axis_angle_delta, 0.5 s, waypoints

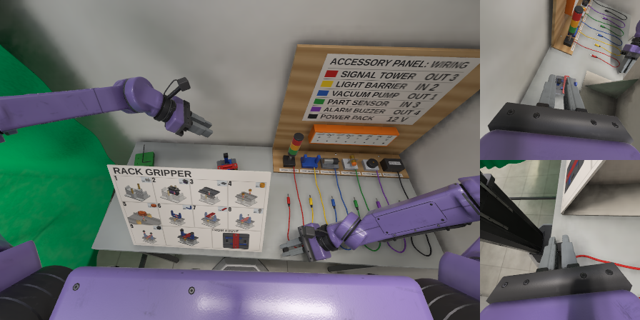R 210 -143 873, -15 69 -71, 98 21 0, 12. L 517 115 1086, 14 -69 -71, -98 -21 1, 20. Base. Head 1 58. Camera 120 2 1538, 54 1 -84, 3 -100 0

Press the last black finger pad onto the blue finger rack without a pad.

right position: 4.5 -0.5 2.4; gripper: 0.0
left position: 0.0 0.0 0.0
base: 0.0 0.0 0.0
